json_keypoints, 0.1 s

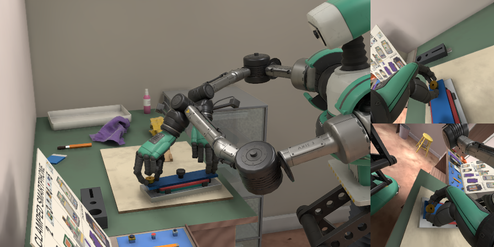R 435 -70 64, 0 -1 -100, -11 99 -1, 23, tips 15 28 125, 23 67 125, 6 65 125, -10 40 66, -22 39 59. L 603 14 63, 1 -1 -100, -81 -59 0, 23, tips 15 -28 124, 24 -66 125, 6 -66 125, -10 -40 65, -22 -39 60. Base. Camera 467 1238 599, 3 -96 -29, -100 -3 0
{"right": {"points": [435.8, -68.8, 183.6, 437.9, -91.1, 63.8, 433.1, -48.5, 63.5], "thumb": [14.9, 28.2, 124.6], "index": [23.4, 66.7, 125.1], "middle": [6.1, 65.5, 125.3], "ring": [-9.8, 40.3, 65.8], "little": [-21.6, 39.4, 59.2]}, "left": {"points": [601.6, 15.1, 183.2, 585.5, 1.5, 63.2, 619.9, 26.7, 63.3], "thumb": [15.0, -28.4, 124.4], "index": [23.7, -66.3, 125.0], "middle": [6.0, -65.8, 125.4], "ring": [-9.9, -39.9, 65.5], "little": [-21.5, -39.1, 59.5]}, "base": [0.0, 0.0, 0.000]}

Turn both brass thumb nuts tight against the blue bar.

{"right": {"points": [435.9, -68.5, 183.6, 436.3, -87.6, 63.8, 434.8, -51.1, 63.5], "thumb": [14.9, 30.3, 124.2], "index": [23.4, 62.9, 125.1], "middle": [6.1, 62.6, 125.2], "ring": [-9.8, 40.3, 65.2], "little": [-21.4, 39.4, 58.9]}, "left": {"points": [602.2, 14.9, 183.9, 586.9, 5.0, 63.9, 618.2, 24.6, 64.0], "thumb": [14.8, -31.1, 124.4], "index": [23.7, -65.0, 125.0], "middle": [6.0, -62.5, 125.3], "ring": [-10.0, -40.1, 65.9], "little": [-21.2, -38.8, 59.1]}, "base": [0.0, -0.1, 0.000]}
